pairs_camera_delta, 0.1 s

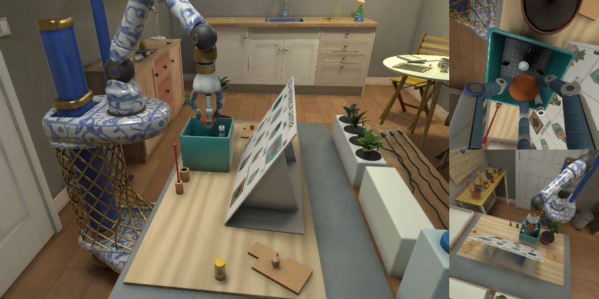R -55 -109 1043, 2 87 49, 93 17 -33, 46, tips 0 -31 147, 26 15 146, -28 16 146. Base. Camera 583, -2 -88 -48

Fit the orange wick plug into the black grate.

position x=-1 y=+16 z=+10 rotation rx=+0.0 ry=+0.0 rz=+0.1 grip=-15 thumb thumb_x=+0 thumb_y=+9 thumb_z=-2 index index_x=-10 index_y=-6 index_z=-4 middle middle_x=+10 middle_y=-7 middle_z=-4 | base forward=+0 left=+0 turn_left=+0.0
